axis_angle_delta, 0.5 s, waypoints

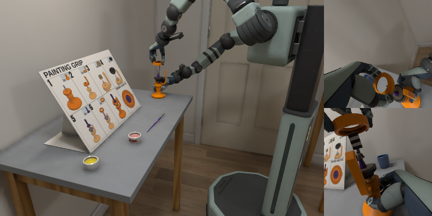R 531 206 842, -26 87 -41, 95 30 4, 25, tips 13 21 104, 18 58 105, 3 57 105, -10 56 101. L 532 207 986, -1 -9 -100, -99 10 0, 50, tips 13 -9 105, 20 -72 106, 5 -71 105, -8 -36 47. Base. Camera -244 1151 1258, 57 -72 -40, -78 -62 0

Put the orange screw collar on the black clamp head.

right position: -0.1 -0.1 -0.6; rotation: -0.59 0.81 -0.05 0.9; gripper: 0.9; thumb: 0.2 1.3 -0.3; index: 0.0 -0.8 -0.2; middle: 0.0 -0.4 -0.1; ring: -0.1 0.0 0.1
left position: -0.1 0.1 -3.9; gripper: 3.5; thumb: 0.0 -0.9 -0.1; index: 0.0 0.5 0.0; middle: -0.1 0.5 -0.1; ring: 0.0 0.1 0.1
base: 0.0 0.0 0.0
